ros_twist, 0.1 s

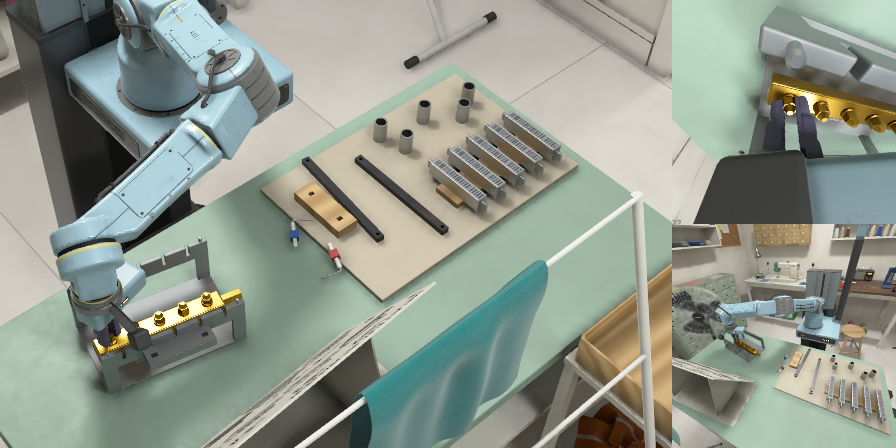R 515 -411 49, 0 0 -100, -29 96 0, 12. Camera 1408 -803 1369, -48 45 -75, 66 75 3

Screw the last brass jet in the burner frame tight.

twist: {linear: {x: -0.017, y: 0.008, z: 0.000}, angular: {x: 0.00, y: -0.01, z: -2.19}}
gripper: {position: 0.000}
